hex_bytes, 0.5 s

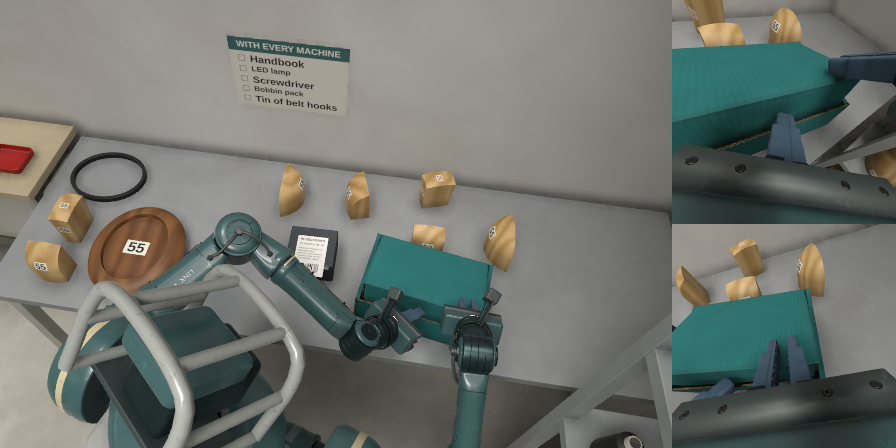R 296 984 505, 18 60 78, 98 -1 -22, 12. L 195 1025 501, 66 54 53, 63 -1 -77, 0. Base. Camera 1964, 1 81 59, 100 -2 0

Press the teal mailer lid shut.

7BF7F48007B77FF833E387EF8127BB7CD7F181FFF8800800800
